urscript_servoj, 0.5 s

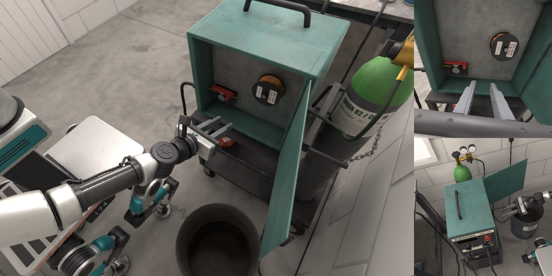R joints 117 97 62 101 -3 6 -103, 434 -445 734, 91 -8 -41, -9 -100 -1, 36. Torso joints 134. Camera 50 -690 1327, 43 36 -83, 57 -82 -6
servoj([2.0450, 1.6919, 1.0833, 1.7700, -0.0471, 0.1000, -1.7966])
rq_move(183)
set_torso([0.134])

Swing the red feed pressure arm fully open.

servoj([1.8141, 1.8692, 1.1517, 1.6570, -0.1104, 0.0213, -1.8232])
